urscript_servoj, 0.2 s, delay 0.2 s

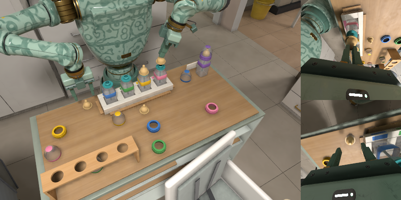R joints 118 67 -112 127 -118 97 -151, 406 -291 89, -1 0 -100, 1 100 0, 60. L joints 105 32 -77 105 142 -106 -4, 447 56 210, -13 -32 -94, 92 -39 1, 9. Torso joints 253. Base. Camera 1050 -308 725, -58 30 -76, 46 89 0
servoj([2.0596, 1.1728, -1.9526, 2.2176, -2.0603, 1.6986, -2.6323]) # right
rq_move(115) # right
servoj([1.8243, 0.5605, -1.3362, 1.8371, 2.4864, -1.8505, -0.0643]) # left
rq_move(233) # left
set_torso([0.253])
set_base([0.000, 0.000, 0.0000])

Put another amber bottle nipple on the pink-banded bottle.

servoj([2.0473, 1.1761, -1.9554, 2.2171, -2.0663, 1.6834, -2.6285]) # right
rq_move(147) # right
servoj([1.8109, 0.5593, -1.3377, 1.8403, 2.4702, -1.8428, -0.0680]) # left
rq_move(239) # left
set_base([0.000, 0.000, 0.0001])
